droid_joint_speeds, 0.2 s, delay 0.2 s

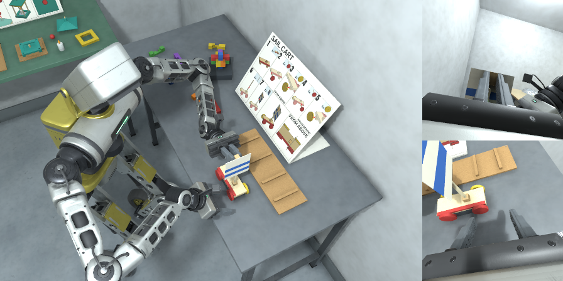R joints 80 43 -94 120 -132 48 46, 458 -30 66, 49 51 -71, 71 -70 0, 66. L joints 39 52 -69 120 -94 -35 -36, 462 70 198, 66 -62 43, -69 -73 0, 14. Torso joints 334. Base. Camera 614 -569 1186, -20 55 -81, 94 35 0

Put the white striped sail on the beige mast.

[0.00, 0.00, 0.00, 0.00, 0.00, 0.00, 0.00, 0.40, -0.03, -0.01, 0.01, -0.01, 0.05, 0.01, -0.09, 1.00, 0.000, 0.000, 0.000, 0.00]
